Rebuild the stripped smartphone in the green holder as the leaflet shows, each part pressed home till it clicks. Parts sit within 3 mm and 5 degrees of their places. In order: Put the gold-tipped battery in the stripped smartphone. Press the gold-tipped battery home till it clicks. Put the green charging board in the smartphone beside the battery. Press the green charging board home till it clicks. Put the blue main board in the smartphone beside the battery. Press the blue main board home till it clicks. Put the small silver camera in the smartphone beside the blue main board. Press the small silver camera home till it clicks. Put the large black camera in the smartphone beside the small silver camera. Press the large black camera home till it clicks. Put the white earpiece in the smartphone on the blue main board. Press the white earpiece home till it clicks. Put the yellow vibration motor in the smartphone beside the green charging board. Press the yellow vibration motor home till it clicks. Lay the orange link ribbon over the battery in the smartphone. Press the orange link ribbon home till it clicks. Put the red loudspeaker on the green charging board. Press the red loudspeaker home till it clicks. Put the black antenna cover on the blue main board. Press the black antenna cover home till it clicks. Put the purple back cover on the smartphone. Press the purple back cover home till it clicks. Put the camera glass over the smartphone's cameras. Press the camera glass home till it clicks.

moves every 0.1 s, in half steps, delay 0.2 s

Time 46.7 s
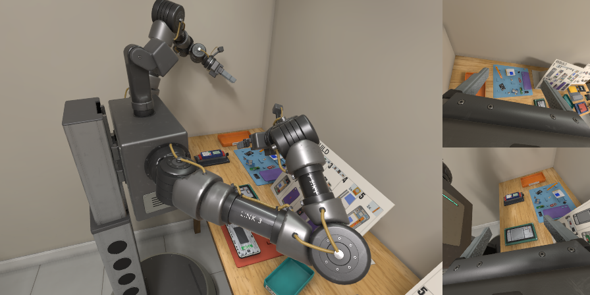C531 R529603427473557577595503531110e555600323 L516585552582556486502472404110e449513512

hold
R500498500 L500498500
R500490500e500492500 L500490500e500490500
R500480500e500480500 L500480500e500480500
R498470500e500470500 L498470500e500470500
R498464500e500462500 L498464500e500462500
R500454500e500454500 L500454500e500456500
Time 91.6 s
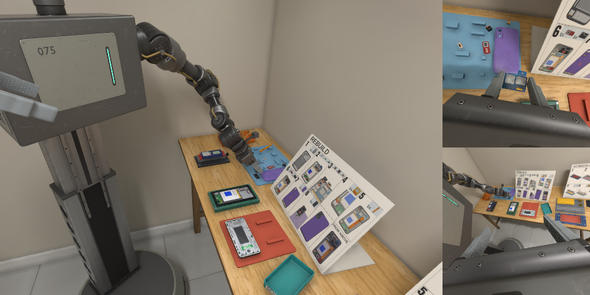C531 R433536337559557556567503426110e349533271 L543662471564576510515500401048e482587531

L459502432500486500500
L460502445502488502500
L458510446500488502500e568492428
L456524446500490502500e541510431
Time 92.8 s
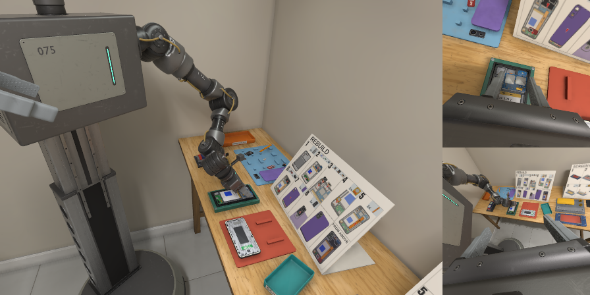C531 R433536337559557556567503426110e349533271 L529672448561576520532500405048e503594502

hold
hold
L500506502
L500512502
L500510500500500502500
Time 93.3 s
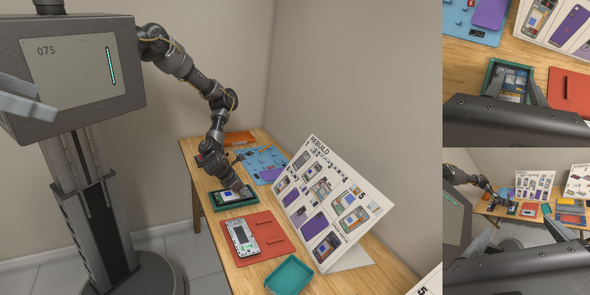C531 R433536337559557557567503426110e349533271 L529672448561576520532500405048e502594502

L500504500500500502510
L500500500500500500507
hold
L500500500
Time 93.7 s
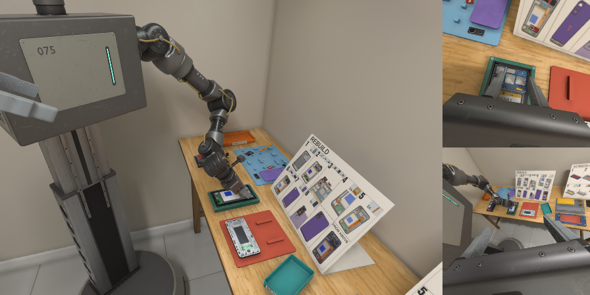C531 R433536337559557557567503426110e349533271 L529673448561577520532500405055e501595503

hold
L504494501
L506490501
L505492503
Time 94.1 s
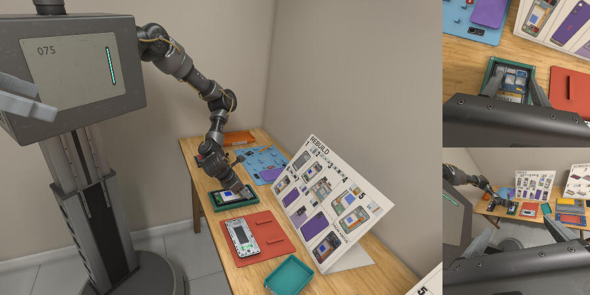C531 R433536337559557556567503426110e349533271 L529673448561577520532500405055e501595502

hold
hold
L500500500
hold
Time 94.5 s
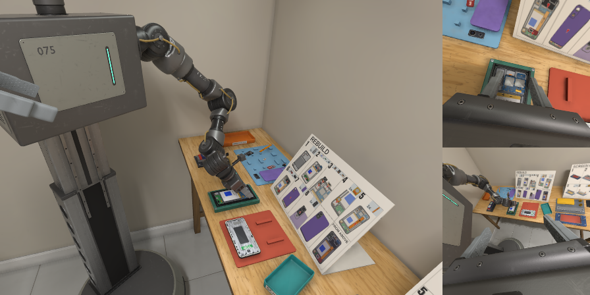C531 R433536337559557557567503426110e349533271 L530672448561577520532500405055e501594503

L500500500500500500460
L500500500500500500460
L500500500500500500460
L500500500500500500460
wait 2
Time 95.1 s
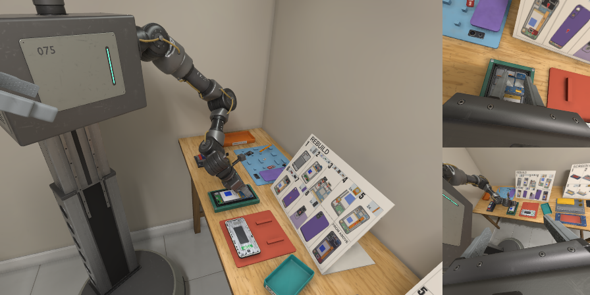C531 R433536337559557556567503426110e349533271 L530672448561577520532500405020e501594503

hold
hold
L500504500
L500510500
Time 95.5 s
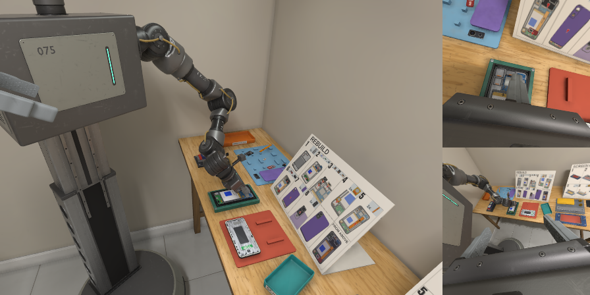C531 R433536337559557557567503426110e349533271 L530672448561577520532500405000e501594503

L500518500
L502522500
L502524500
hold
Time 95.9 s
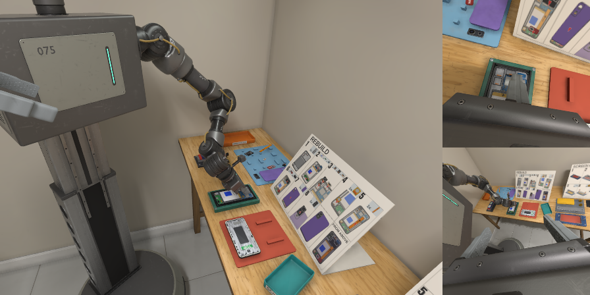C531 R433536337559557557567503426110e349533271 L530673448561576520532500405000e500595503

L504522501
hold
hold
L502512500
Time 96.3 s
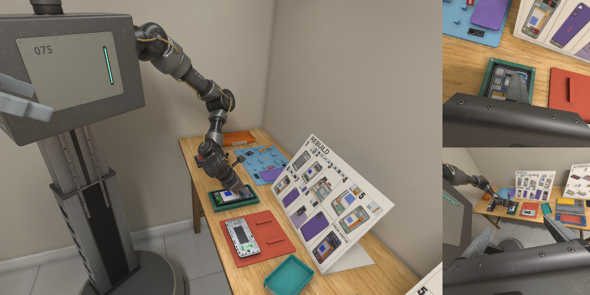C531 R432536337559557557567503426110e348533271 L530674448562576521532500405000e501595502

L502502500
L500494500
L498488500
L496494499
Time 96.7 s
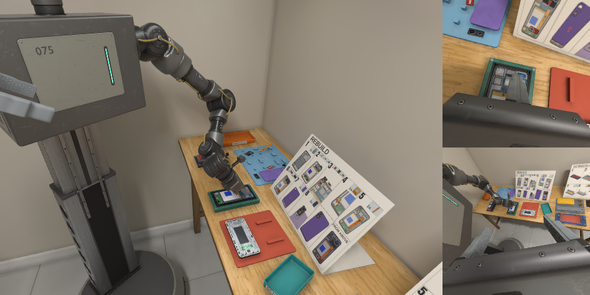C531 R433536337559557556567503426110e349533271 L530673448561576521532500405000e501595503

L496506499
hold
hold
hold
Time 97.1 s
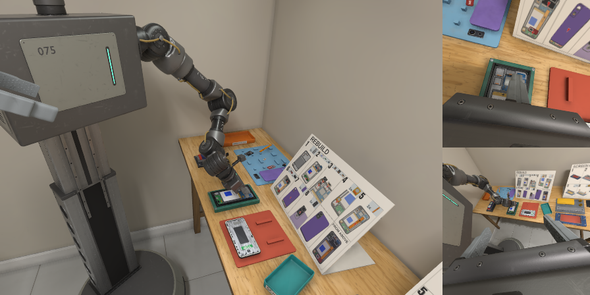C531 R433536337559557556567503426110e349533271 L529673448561577520532500405000e501595503

L502482500
L502462502500502500524
L502448511500506500500
L503448525500514500500
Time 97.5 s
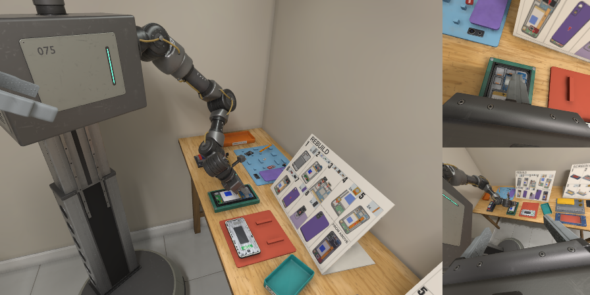C531 R433536337559557556567503426110e349533271 L530671448561577520532500405000e502593504

L506462548500524500500
L508478567500534500500
L508492579500540500500
L507498583500542500500
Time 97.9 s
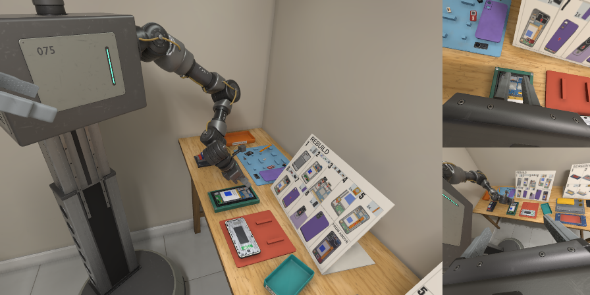C531 R433536337559557557567503426110e349533271 L530663454563577513520500402024e507580513

L505500583500542500500
L507500583500542500500
L505500583500542500500
L505500583500542500500
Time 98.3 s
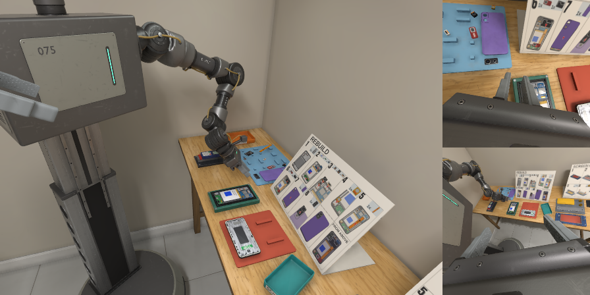C531 R433536337559557557567503426110e349533271 L532662470564577495493500400024e508565524

L506500581500542500500
L505500583500542500500
L504500580500542500500
L504500580500542500500
